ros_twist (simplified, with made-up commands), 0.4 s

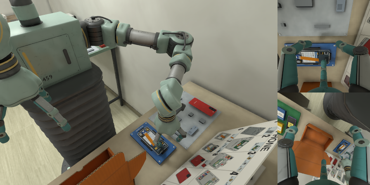R 312 -120 299, 0 0 -100, 0 100 0, 142, tips 0 -82 147, 71 41 147, -71 41 147. L 485 219 46, 0 13 -99, 87 49 7, 73, tips 0 45 146, 39 -22 146, -39 -23 147. Base. Camera 684 -86 608, -57 48 -66, 67 75 -4

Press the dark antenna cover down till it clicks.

right_twist: {linear: {x: 0.000, y: -0.001, z: 0.000}, angular: {x: 0.00, y: 0.00, z: 0.00}}
right_gripper: {position: 0.142}
right_thumb: {thumb_x: 0.000, thumb_y: 0.000, thumb_z: 0.000}
right_index: {index_x: 0.000, index_y: 0.000, index_z: 0.000}
right_middle: {middle_x: 0.000, middle_y: 0.000, middle_z: 0.000}
left_twist: {linear: {x: -0.001, y: -0.011, z: -0.002}, angular: {x: 0.01, y: 0.00, z: 0.00}}
left_gripper: {position: 0.074}
left_thumb: {thumb_x: 0.000, thumb_y: 0.000, thumb_z: 0.000}
left_index: {index_x: 0.000, index_y: 0.000, index_z: 0.000}
left_middle: {middle_x: 0.000, middle_y: 0.000, middle_z: 0.000}
cmd_vel: {linear: {x: 0.000, y: 0.000}, angular: {z: 0.000}}
